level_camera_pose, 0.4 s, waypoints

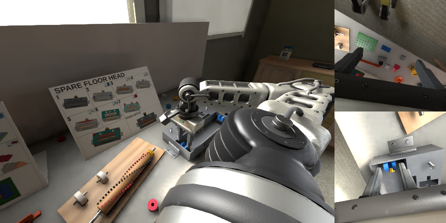R 66 380 357, 1 100 0, -68 1 74, 36. L -269 111 -155, 0 100 0, -51 0 -86, 110. Base. Head -59 35. Camera 456, 0 57 82, 100 0 0
R516595339501600500432501574036 L433528211500600500449500414110 B500500500 E500500

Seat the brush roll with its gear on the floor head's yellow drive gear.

R499588335501600500426501568061
